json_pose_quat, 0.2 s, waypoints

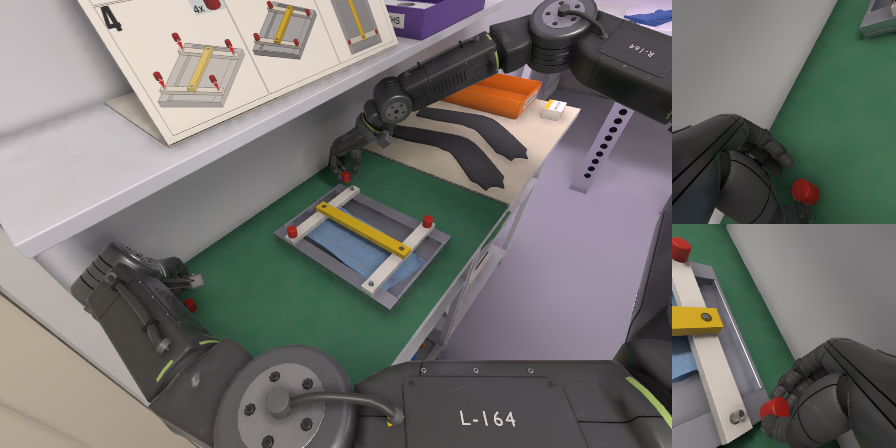R 659 -68 60, 1 0 -100, 85 52 1, 13, tips 13 26 104, 17 52 105, 3 51 106, -11 46 102, -23 47 92. L 679 360 38, 0 1 -100, -84 54 0, 36, tips 13 -15 104, 18 -63 106, 3 -64 106, -11 -64 102, -23 -65 91. Base. Camera 234 429 522, 50 -53 -69, -76 -65 -6
{"right": {"position": [0.659, -0.068, 0.060], "rotation": [0.003, 0.490, 0.872, 0.001], "gripper": 0.013, "thumb": [0.013, 0.026, 0.104], "index": [0.017, 0.052, 0.105], "middle": [0.003, 0.051, 0.106], "ring": [-0.011, 0.046, 0.102], "little": [-0.023, 0.047, 0.092]}, "left": {"position": [0.679, 0.360, 0.038], "rotation": [0.001, -0.478, 0.878, 0.002], "gripper": 0.036, "thumb": [0.013, -0.015, 0.104], "index": [0.018, -0.063, 0.106], "middle": [0.003, -0.064, 0.106], "ring": [-0.011, -0.064, 0.102], "little": [-0.023, -0.065, 0.091]}, "base": [0.000, 0.000, 0.000]}

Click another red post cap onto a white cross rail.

{"right": {"position": [0.633, -0.057, 0.066], "rotation": [0.000, 0.489, 0.872, 0.001], "gripper": 0.000, "thumb": [0.014, 0.039, 0.100], "index": [0.017, 0.045, 0.103], "middle": [0.003, 0.045, 0.103], "little": [-0.024, 0.047, 0.092]}, "left": {"thumb": [0.012, -0.014, 0.105]}, "base": [0.000, 0.000, -0.001]}
